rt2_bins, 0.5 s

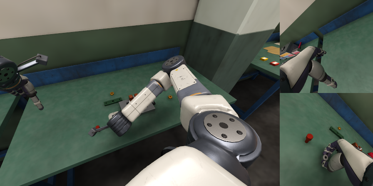R 434 -208 15, 3 -2 -100, 92 -40 4, 16, tips 15 33 123, 24 63 125, 6 64 124, -10 40 59, -21 40 53. L 625 -2 253, 0 0 -100, -100 0 0, 96, tips 15 12 123, 21 -106 124, 4 -106 125, -13 -107 122, -28 -104 102. Base. Head -46 43. Camera 108 -60 583, 51 -53 -68, -72 -69 0

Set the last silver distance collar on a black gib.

0 131 113 169 128 128 128 252 127 129 128 128 127 129 128 127 128 128 129 127 128 129 127 128 128 128 128 128 128 0 128 128 128 128 128 128 128 128 128 128 128 128 128 128 128 128 128 128 128 128
